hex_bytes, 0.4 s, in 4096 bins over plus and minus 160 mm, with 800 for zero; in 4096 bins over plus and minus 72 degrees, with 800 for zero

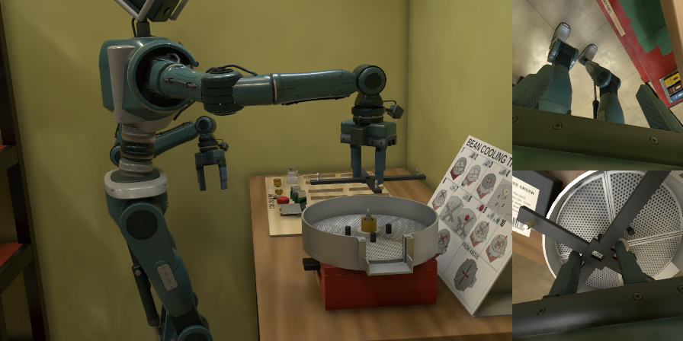R 226 323 1205, -1 100 0, 73 0 -68, 45. L -170 512 1877, 7 97 -23, 66 -22 -72, 110. Base. Camera 549, -1 24 97, 100 5 0

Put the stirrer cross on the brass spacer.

60C9609878017F87FDB2A800800800800800800000800800800
